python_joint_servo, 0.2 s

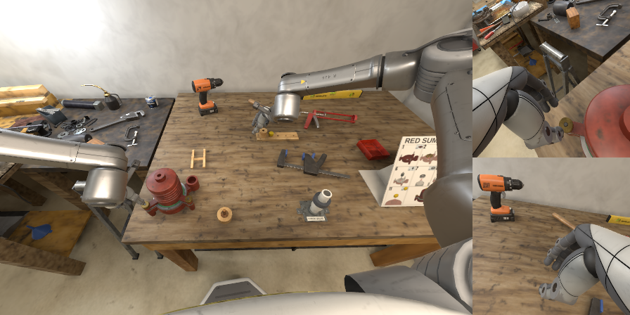R joints 89 59 -100 95 -127 40 -70, 711 -173 203, 15 39 -91, 93 -36 0, 31, tips 15 27 134, 25 74 136, 7 74 135, -11 43 71. L joints 88 68 -113 129 -128 75 -17, 460 301 133, 14 -23 -96, -37 -91 17, 33, tips 15 -26 134, 25 -75 135, 7 -75 135, -11 -44 71. Torso joints 894. Base. Camera 134 -10 689, 65 -9 -76, -14 -99 0
right.servo_j([1.555, 1.022, -1.754, 1.663, -2.223, 0.702, -1.222])
right.gripper.move(0.031)
right.move_thumb(0.015, 0.027, 0.134)
right.move_index(0.025, 0.074, 0.136)
right.move_middle(0.007, 0.074, 0.135)
right.move_ring(-0.011, 0.043, 0.071)
left.servo_j([1.534, 1.194, -1.972, 2.253, -2.239, 1.311, -0.301])
left.gripper.move(0.033)
left.move_thumb(0.015, -0.026, 0.134)
left.move_index(0.025, -0.075, 0.135)
left.move_middle(0.007, -0.075, 0.135)
left.move_ring(-0.011, -0.044, 0.071)
torso.move(0.894)
base.move(0.000, 0.000, 0.000)

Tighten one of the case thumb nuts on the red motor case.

right.servo_j([1.555, 1.022, -1.753, 1.663, -2.224, 0.704, -1.221])
right.move_thumb(0.015, 0.026, 0.134)
right.move_index(0.026, 0.074, 0.136)
right.move_middle(0.007, 0.075, 0.135)
left.servo_j([1.515, 1.180, -1.971, 2.244, -2.257, 1.311, -0.288])
left.gripper.move(0.034)
left.move_middle(0.006, -0.075, 0.135)
